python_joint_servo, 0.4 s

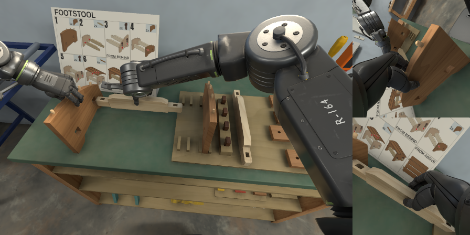R joints 101 0 -115 82 62 -60 109, 587 101 831, 2 19 -98, 99 -16 -1, 17, tips 13 25 104, 20 54 105, 5 54 105, -9 35 47, -18 35 43. L joints 78 65 -74 88 119 -73 -87, 541 287 882, 26 -6 -96, 18 98 -1, 13, tips 13 -25 104, 20 -50 105, 6 -50 105, -9 -36 47, -18 -36 42. Torso joints 609. Base. Head -4 51. Camera 152 -5 1274, 62 -4 -79, -6 -100 0
right.servo_j([1.768, 0.008, -2.016, 1.439, 1.090, -1.054, 1.900])
right.gripper.move(0.017)
right.move_thumb(0.013, 0.025, 0.104)
right.move_index(0.020, 0.054, 0.105)
right.move_middle(0.005, 0.054, 0.105)
right.move_ring(-0.009, 0.035, 0.047)
right.move_little(-0.018, 0.035, 0.043)
left.servo_j([1.356, 1.128, -1.296, 1.541, 2.083, -1.276, -1.520])
left.gripper.move(0.013)
left.move_thumb(0.013, -0.025, 0.104)
left.move_index(0.020, -0.050, 0.105)
left.move_middle(0.006, -0.050, 0.105)
left.move_ring(-0.009, -0.036, 0.047)
left.move_little(-0.018, -0.036, 0.042)
torso.move(0.609)
base.move(0.000, 0.000, 0.000)
head.move(-0.063, 0.883)

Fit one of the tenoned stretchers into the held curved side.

right.servo_j([1.761, -0.007, -2.007, 1.400, 1.121, -1.048, 1.852])
right.gripper.move(0.002)
right.move_thumb(0.015, 0.041, 0.099)
right.move_index(0.019, 0.045, 0.102)
right.move_middle(0.005, 0.046, 0.102)
right.move_ring(-0.008, 0.035, 0.047)
left.servo_j([1.352, 1.127, -1.298, 1.537, 2.083, -1.275, -1.524])
left.gripper.move(0.000)
left.move_thumb(0.015, -0.045, 0.097)
left.move_index(0.018, -0.040, 0.102)
left.move_middle(0.005, -0.041, 0.100)
